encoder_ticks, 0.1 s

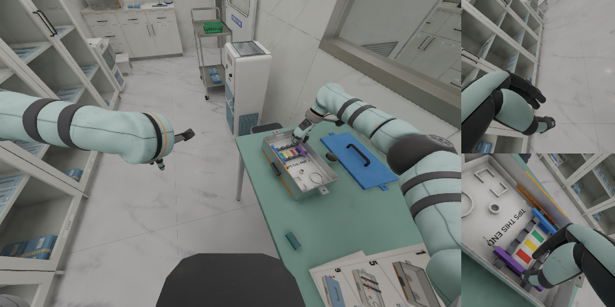R joints 74 48 -63 51 133 -102 -62, 586 -297 92, 8 -29 -95, -30 91 -30, 13, tips 13 21 105, 13 57 106, 6 36 61. L joints 96 65 -79 139 129 -142 -163, 387 204 226, 0 0 -100, -64 -76 0, 24, tips 12 -21 105, 18 -57 105, 4 -57 105. Torso joints 240. Base. Head 0 44. Camera 143 0 579, 62 0 -78, 0 -100 0
2886,2596,1333,2626,3561,890,1342,13,13,21,105,13,57,106,6,36,61,3136,2790,1150,3632,3516,432,193,24,12,-21,105,18,-57,105,4,-57,105,240,0,0,2048,2049,2549

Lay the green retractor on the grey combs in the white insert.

2886,2665,1341,2741,3580,936,1489,13,13,21,105,13,56,106,5,36,62,3136,2790,1149,3632,3517,432,194,23,12,-21,105,18,-57,105,4,-57,105,240,0,0,2048,2049,2549
